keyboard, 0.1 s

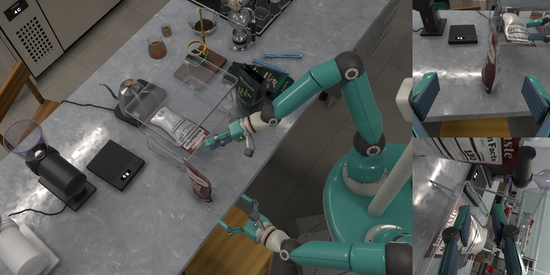R -96 1375 751, -89 40 -21, -37 -92 -15, 26. L -31 1333 493, -71 25 66, 68 0 73, 96. Camera 1572, -7 87 49, 100 8 0

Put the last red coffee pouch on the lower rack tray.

R> a1 r7 s7 i2 q2 l2 z4 L> d6 r4 s20
